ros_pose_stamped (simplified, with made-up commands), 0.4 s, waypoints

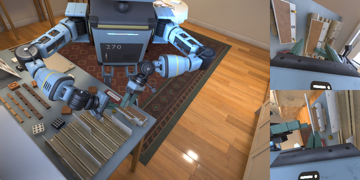R 484 -55 118, -26 75 -61, 45 -46 -77, 2. L 487 3 137, 44 -47 -76, 53 -55 64, 73. Base. Camera 993 -70 767, -69 14 -71, 12 99 8
right_pose: {position: {x: 0.4842, y: -0.0552, z: 0.1176}, orientation: {x: -0.855, y: -0.269, z: 0.011, w: 0.444}}
right_gripper: {position: 0.0023}
left_pose: {position: {x: 0.4865, y: 0.0026, z: 0.1372}, orientation: {x: 0.871, y: 0.351, z: 0.126, w: 0.320}}
left_gripper: {position: 0.0730}
base: {forward: 0.0000, left: 0.0000, turn_left: 0.000}

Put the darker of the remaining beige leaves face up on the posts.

right_pose: {position: {x: 0.4843, y: -0.0552, z: 0.1177}, orientation: {x: -0.855, y: -0.269, z: 0.011, w: 0.444}}
right_gripper: {position: 0.0003}
left_pose: {position: {x: 0.5013, y: -0.0127, z: 0.1149}, orientation: {x: 0.872, y: 0.352, z: 0.132, w: 0.314}}
